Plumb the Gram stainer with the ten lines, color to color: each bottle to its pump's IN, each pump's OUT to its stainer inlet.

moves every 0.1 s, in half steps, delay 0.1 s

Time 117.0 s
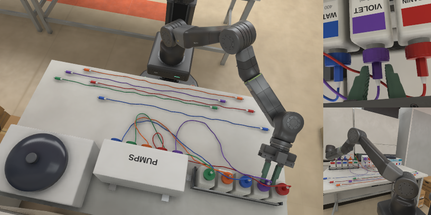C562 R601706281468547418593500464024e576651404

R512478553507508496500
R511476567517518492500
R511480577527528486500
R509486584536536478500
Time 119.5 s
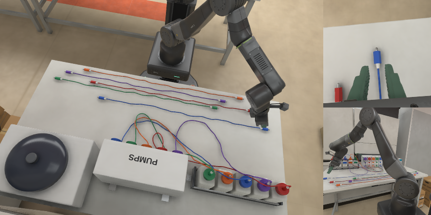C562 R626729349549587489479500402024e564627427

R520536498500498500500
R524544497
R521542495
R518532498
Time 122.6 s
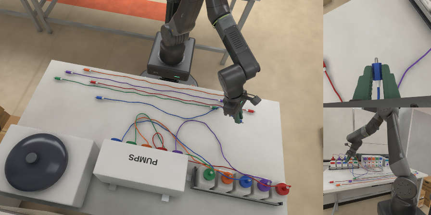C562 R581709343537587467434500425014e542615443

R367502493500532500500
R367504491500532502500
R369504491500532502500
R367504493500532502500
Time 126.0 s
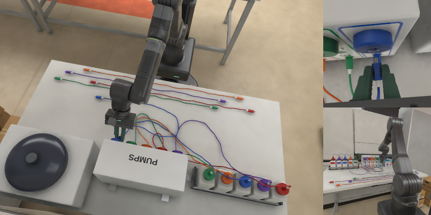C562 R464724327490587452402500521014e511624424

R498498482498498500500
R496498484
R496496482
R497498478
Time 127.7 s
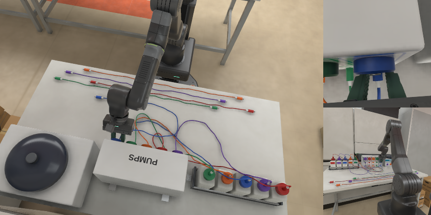C562 R463723323490587452402500521024e510626420

R503482514500502500500
R506470525500508500500
R506462538500518500500
R505462556500530500500
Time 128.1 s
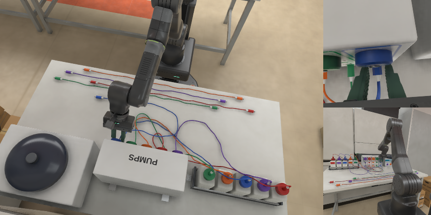C562 R464719327488587453403500525024e512622426

R499468568500542500500
R489478576500550502500
R477490581500554502500
R466502584500558500500
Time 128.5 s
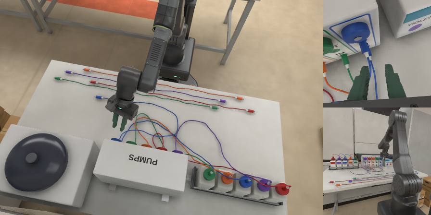C562 R462713342473587460416500555024e517617437

R460506585498558500500
R458508587498558500500
R458510587500558500500
R460516585500558502500
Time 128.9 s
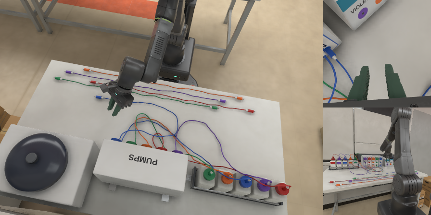C562 R453715360458587474448500585024e517615443

R463522580500558502500
R466530577500558502500
R469540573500558502500
R475542563500552500500
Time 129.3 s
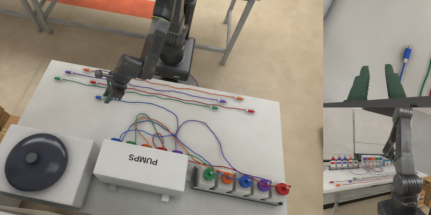C562 R446720376451587492484500599024e515615443

R479540554500544500500
R486528538500532502500
R491518525500518500500
R497508513500508500500
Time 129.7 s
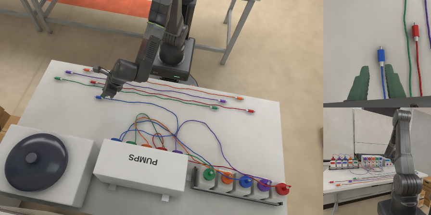C562 R441728387450586509517500599024e511617438

hold
hold
R502498500
hold
hold
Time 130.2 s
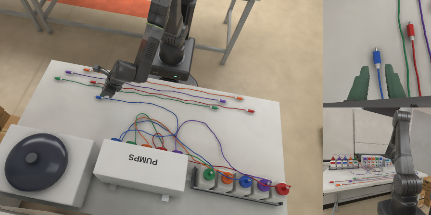C562 R441729389451586510520500598024e510618437

R496508501
R488520503500498500500
R481536506500496500500
R475544508500496500500
R477542505500496500500
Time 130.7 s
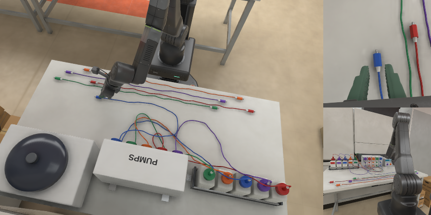C562 R437735389451586510518500598024e506620433

R482534504
R489522505
R493512504
hold
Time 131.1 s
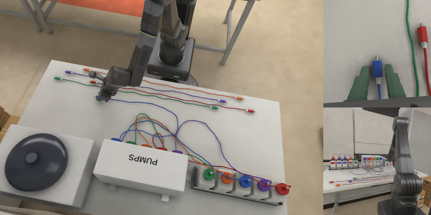C562 R433742390451587509517499599024e502623430

hold
R502498502500498500476
hold
hold
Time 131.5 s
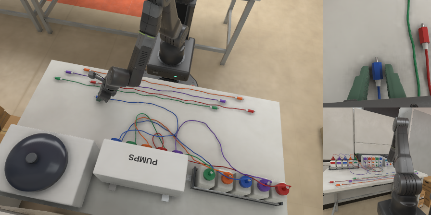C562 R433742390451587509516499599024e502623430

hold
hold
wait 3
R500488500
R500476500
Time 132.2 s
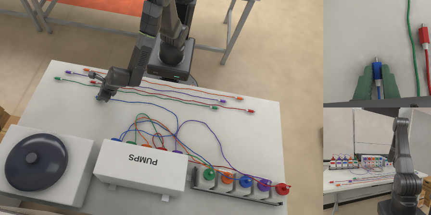C562 R433742390451587509516499599014e502623430

R495458497498496500500
R484444491500490500500
R463436484500478500500
R446436471500466500500
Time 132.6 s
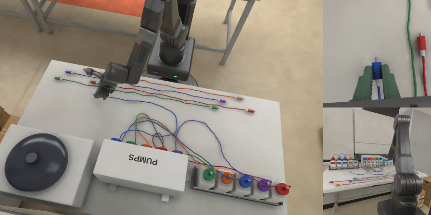C562 R430732388451587506511500599014e504619436

R428438461500454500500
R416444453500446500500
R409456451500444500500
R407470449498442500500
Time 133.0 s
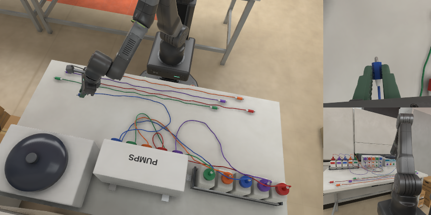C562 R414720379452587488475500597014e498620438

R407484449498442502500
R404496448500442502500
R404504448500442500500
R407510449500440500500
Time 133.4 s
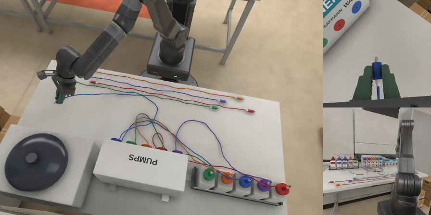C562 R395717369460587471441500581014e487626433

R417516451498440502500
R432526454498442502500
R453536457498448500500
R471546463500454500500
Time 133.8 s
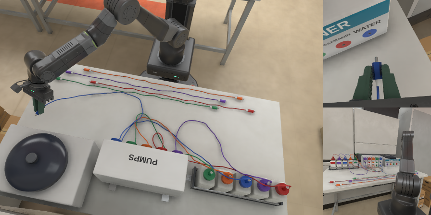C562 R375723357479587455410501543014e464646425

R487544470500466502500
R497536476498480502500
R500522484498490500500
R500510490
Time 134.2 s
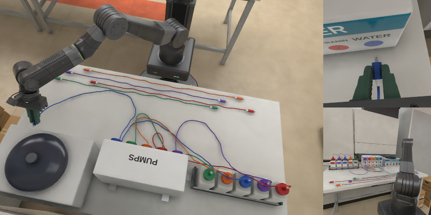C562 R372732350489587451402500522014e458656421

R501502496
hold
hold
hold
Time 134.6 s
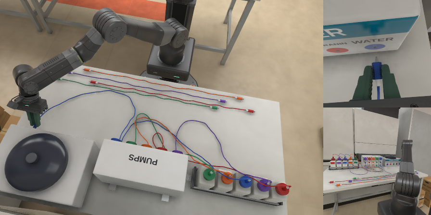C562 R371733349490587451402501521014e457657420

hold
R500498492500500502500
R500498482
R499498478
R498498482
R498498484
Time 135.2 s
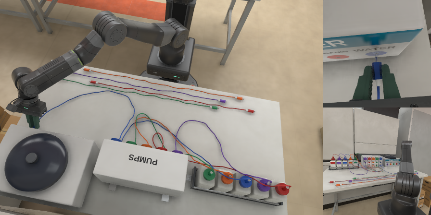C562 R371733345489587452402500521014e457660418

R498496482
R497498478
R497498476
R497498478497500503500
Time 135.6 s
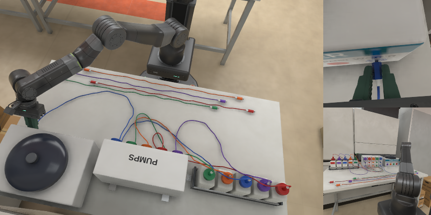C562 R370733343490588453402500521014e456664416

R498498484
hold
hold
R501498494498500502500
R502498500500500500510
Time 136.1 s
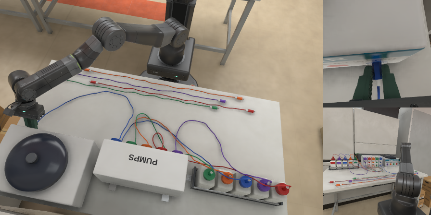C562 R370733343490588453402500521014e456664416

R502498502
hold
hold
hold
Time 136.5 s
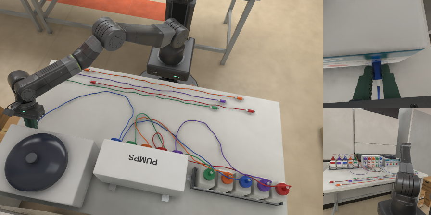C562 R370733343491588453402500521024e456663415

hold
hold
hold
hold
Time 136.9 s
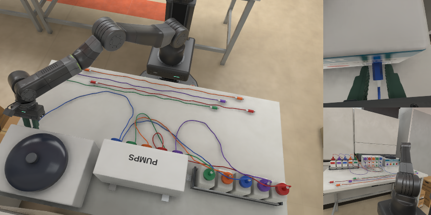C562 R370733343490588453402500521024e456663416

hold
R504488507
R505476515
R511460532500494500500
R521450549500488500500
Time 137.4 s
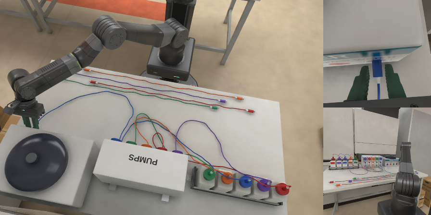C562 R371730345491588453402500520024e457659418

R541448556500484500500
R566454555500478500500
R596470542500474500500
R617484527500472500500
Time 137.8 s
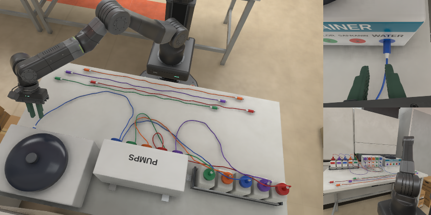C562 R382720356497588452400500506024e466643428

R629492518500470500500
R635494515500470500500
R637494514500472500500
R637494514500472500500
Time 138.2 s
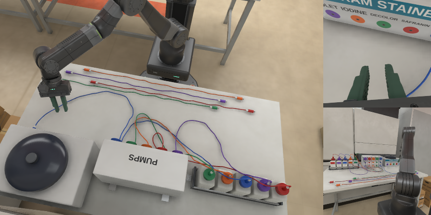C562 R410719360507587452401500484024e482629434

R637496514500470498500
R637496514502470498500
R636496512502472500500
R636496512500472500500
